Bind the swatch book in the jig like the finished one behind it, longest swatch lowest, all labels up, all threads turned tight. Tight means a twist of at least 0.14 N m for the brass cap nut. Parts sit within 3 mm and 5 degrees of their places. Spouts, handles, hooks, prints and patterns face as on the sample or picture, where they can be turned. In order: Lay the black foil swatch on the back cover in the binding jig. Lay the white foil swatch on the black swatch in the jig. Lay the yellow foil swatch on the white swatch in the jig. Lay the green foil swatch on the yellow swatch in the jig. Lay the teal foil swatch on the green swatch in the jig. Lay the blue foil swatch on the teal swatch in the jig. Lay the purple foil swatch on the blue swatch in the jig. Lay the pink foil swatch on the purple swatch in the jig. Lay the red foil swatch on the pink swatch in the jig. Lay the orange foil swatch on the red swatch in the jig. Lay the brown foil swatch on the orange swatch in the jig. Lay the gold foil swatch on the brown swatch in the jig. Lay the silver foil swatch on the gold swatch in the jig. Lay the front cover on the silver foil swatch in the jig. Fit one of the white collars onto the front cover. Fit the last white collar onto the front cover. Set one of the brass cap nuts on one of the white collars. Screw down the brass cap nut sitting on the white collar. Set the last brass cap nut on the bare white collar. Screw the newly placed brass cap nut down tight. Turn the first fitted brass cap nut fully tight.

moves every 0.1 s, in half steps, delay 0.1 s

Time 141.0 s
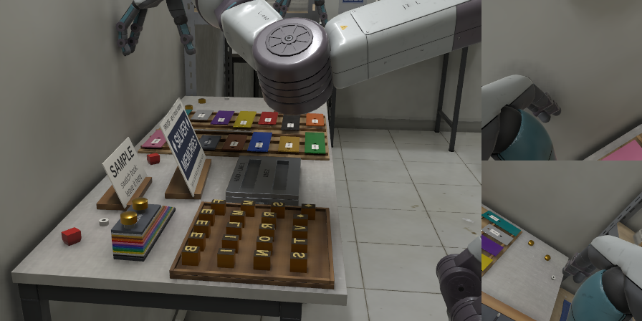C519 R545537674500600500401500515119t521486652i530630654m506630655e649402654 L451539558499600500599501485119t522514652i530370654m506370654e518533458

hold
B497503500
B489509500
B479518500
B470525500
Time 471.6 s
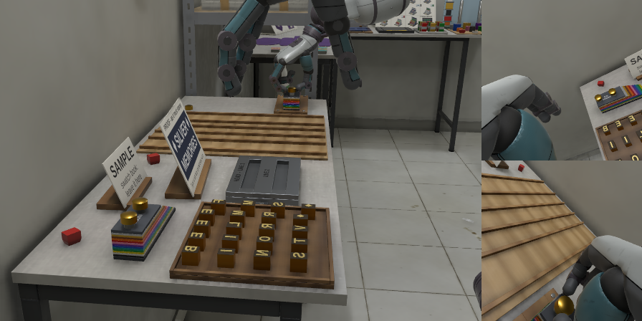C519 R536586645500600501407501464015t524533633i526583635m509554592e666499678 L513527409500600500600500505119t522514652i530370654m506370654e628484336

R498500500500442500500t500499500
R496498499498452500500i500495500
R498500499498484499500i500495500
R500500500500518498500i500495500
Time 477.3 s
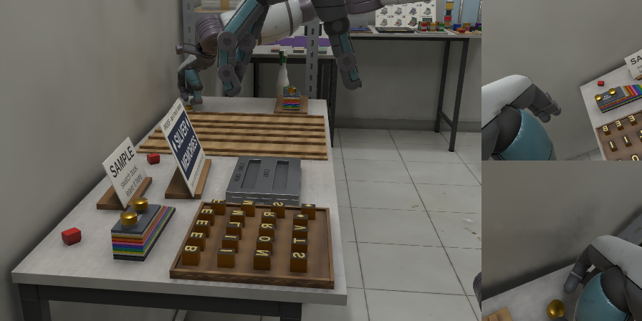C519 R460598659500600500454500589021t524529633i525587635m509554592e584512646 L513527409500600500600500505119t522514652i530370654m506370654e628484336

R494510501
R496510501
R498512500
R500512500
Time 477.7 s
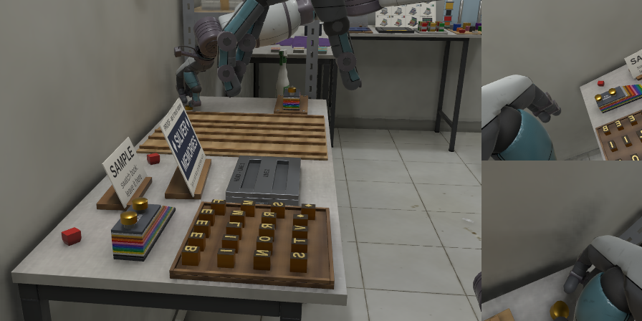C519 R459600659500600500455500589021t524529633i525587635m509554592e583513644 L513527409500600500600500505119t522514652i530370654m506370654e628484336

R500512500
R500508500
R500508500
R500506500
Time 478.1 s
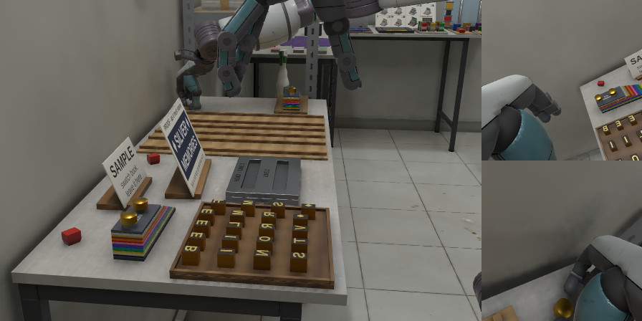C519 R459602659500600500454500589021t524529633i525587635m509554592e583514644 L513527409500600500600500505119t522514652i530370654m506370654e628484336

R500506500
R500504500
R500506500
R500500500i500500501
hold
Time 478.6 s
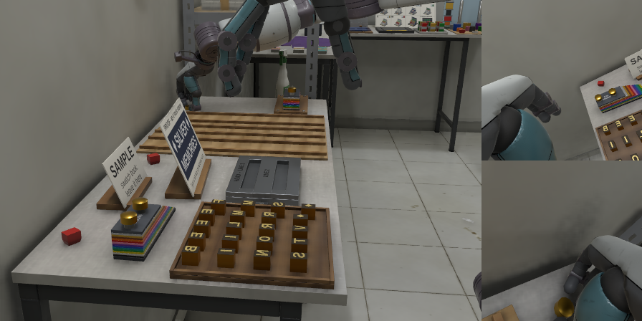C519 R459603659500600500454500589021t524529633i525587634m509554592e583515644 L513527409500600500600500505119t522514652i530370654m506370654e628484336

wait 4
Rt500503500i500497500
Rt500505500i500495500
hold
Ri500495500
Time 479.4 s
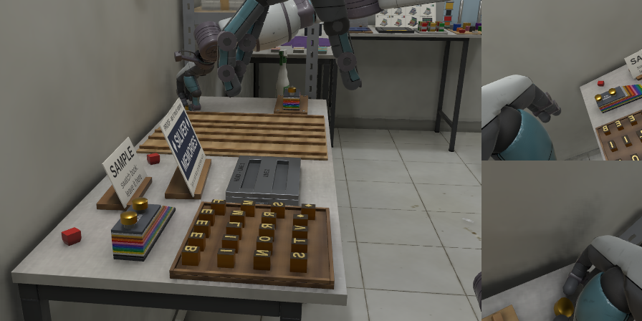C519 R459603659500600500454500589016t524532633i526583635m509554592e583515644 L513527409500600500600500505119t522514652i530370654m506370654e628484336

Ri500495500
Rt500501500i500495500
Rt500503500i500495500
Rt500504500i500498500
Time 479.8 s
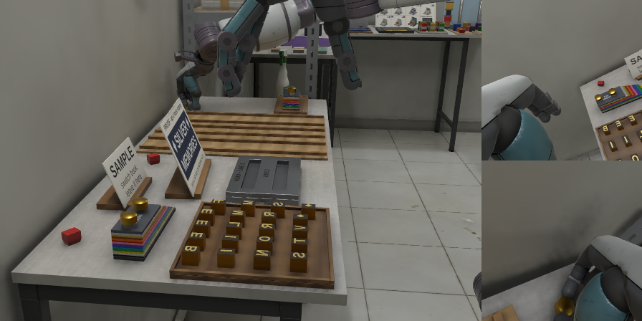C519 R459603659500600500454500589011t524534633i526578635m509554592e583515644 L513527409500600500600500505119t522514652i530370654m506370654e628484336

Rt501500500
Rt501502499i501498499m500500497
Rm500499496
Rt500504499i501496499m500500496
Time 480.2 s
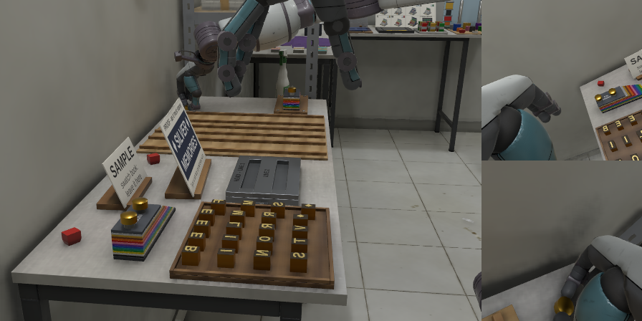C519 R459603659500600500454500589010t524535633i527577635m509554591e583515644 L513527409500600500600500505119t522514652i530370654m506370654e628484336

Rm500500496
Rm500500496
Rm500500496
R500498500m500500496
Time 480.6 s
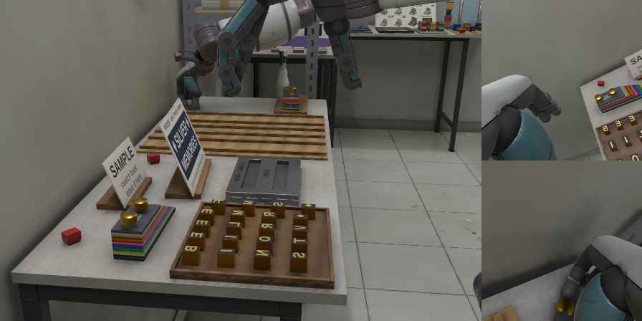C519 R459603659500600500454500589009t524536633i527577635m509554585e583515644 L513527409500600500600500505119t522514652i530370654m506370654e628484336

R500490500
R500478500m500501497
R500462500
R502446500
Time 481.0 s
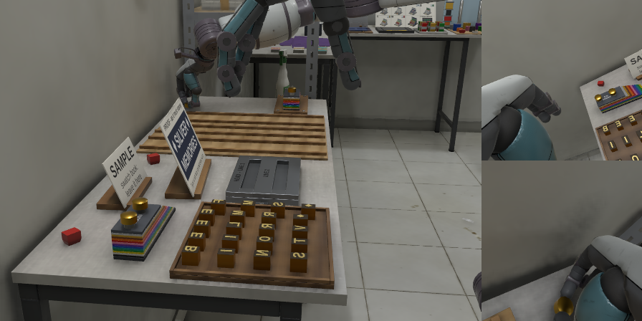C519 R459600659500600500455500589009t524536633i527577636m509555581e583514644 L513527409500600500600500505119t522514652i530370654m506370654e628484336

R502432500
R508424500e515462519
R520420499e525458527
R544430502500494500500e548464544
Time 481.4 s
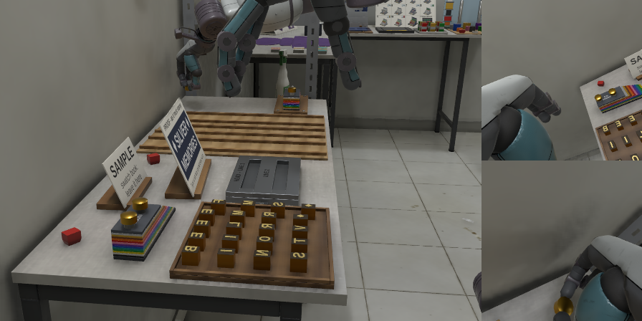C519 R460585659500600500454500589010t524536633i527577636m509555581e585508647 L513527409500600500600500505119t522514652i530370654m506370654e628484336

R566450502500480500500e577472562
R581472503500470500500e593480568
R589488503498464499500e605488567
R591498502498462499500e607492560
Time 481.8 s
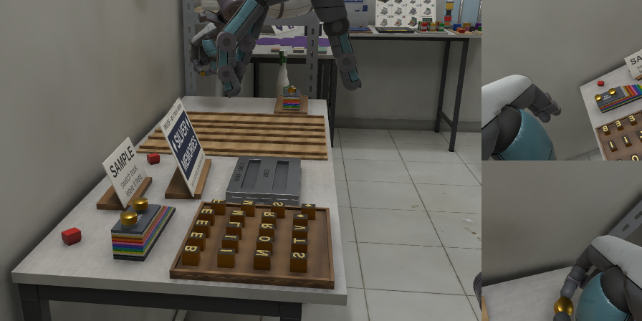C519 R474576659499600501441499581010t524536633i527577636m509555581e600502659 L513527409500600500600500505119t522514652i530370654m506370654e628484336

R591500502498462499500
R591500500500462500500
R591502500500462500500
R591504502498462499500
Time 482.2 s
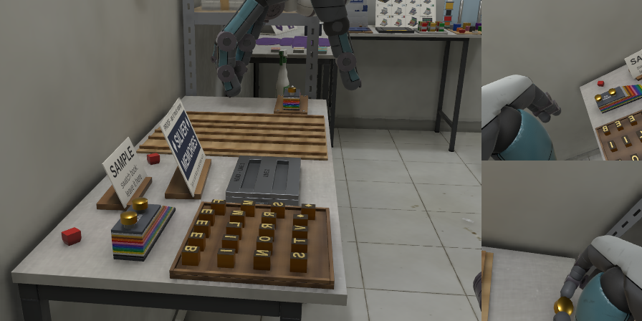C519 R493575659499600501421499562010t524536633i527577636m509555581e623501671 L513527409500600500600500505119t522514652i530370654m506370654e628484336

R591504502498462499500
R591504502498460499500
R591502502498460500500
R591504502498462500500
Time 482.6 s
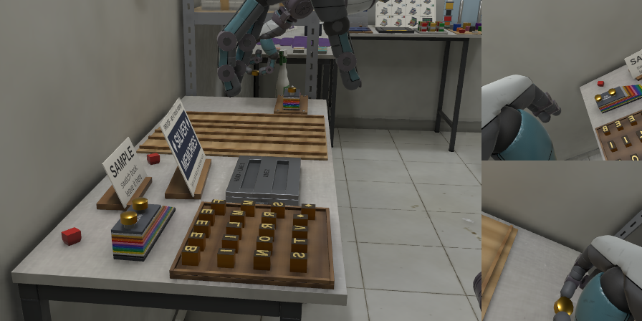C519 R512576659500600501407500537010t524536633i527577636m509555581e645500677 L513527409500600500600500505119t522514652i530370654m506370654e628484336

R591504502500462498500
R583504502500470498500
R570506501498482500500
R556506501
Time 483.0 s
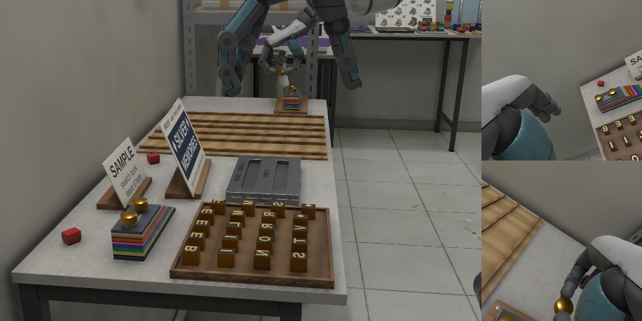C519 R531576660500600501401499515010t524536633i527577636m509555581e665498678 L513527409500600500600500505119t522514652i530370654m506370654e628484336

R539504501498498499500
R523502501
R510502500
R502502500
